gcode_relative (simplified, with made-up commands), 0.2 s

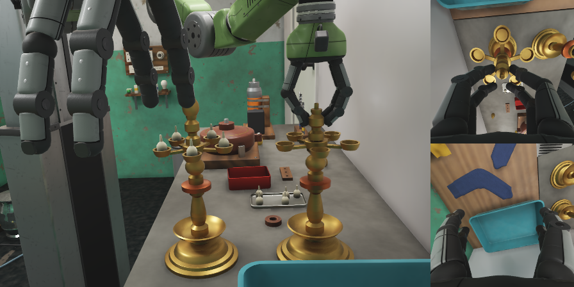R 385 -513 342, 0 0 -100, 0 100 0, 126, tips 18 -74 147, 18 74 147, -18 74 147, -18 -74 147. L 496 -108 253, 1 0 -100, -99 -14 -1, 22, tips 19 19 147, 18 -19 147, -18 -17 146, -18 15 147. Base. Camera 540 -766 391, -31 91 -27, 95 31 -6

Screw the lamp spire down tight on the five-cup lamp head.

T2 G91 G1 X0.0 Y0.0 Z0.0 A0.0 B0.0 C0.0 S22.4
T2 M100 (index) 0.0 -2.3 0.1
T2 M100 (middle) 0.0 2.3 0.0
T2 M100 (ring) 0.0 -2.8 0.0
